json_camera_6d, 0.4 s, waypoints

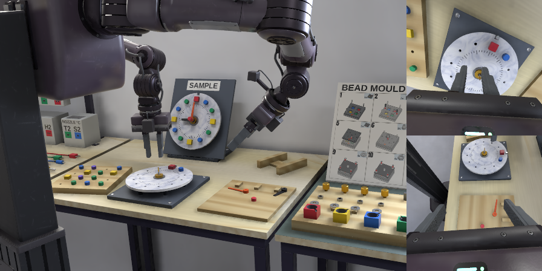R 98 8 1349, -59 66 47, 40 -28 88, 110. L -146 53 1567, 7 96 28, 98 -2 -18, 26. Base. Camera 571, -7 -96 -27
{"right": {"position": [0.098, 0.008, 1.349], "rotation": [-0.705, -0.703, 0.097, 0.396, -0.276, 0.876], "gripper": 0.110}, "left": {"position": [-0.146, 0.053, 1.567], "rotation": [0.165, -0.287, 0.943, 0.984, -0.023, -0.179], "gripper": 0.026}, "base": [0.000, 0.000, 0.000]}

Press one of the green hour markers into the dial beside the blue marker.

{"right": {"position": [0.097, 0.008, 1.349], "rotation": [-0.706, -0.702, 0.098, 0.396, -0.275, 0.876], "gripper": 0.110}, "left": {"position": [-0.304, 0.092, 1.564], "rotation": [0.005, -0.275, 0.961, 0.997, -0.067, -0.024], "gripper": 0.026}, "base": [0.000, 0.000, 0.000]}
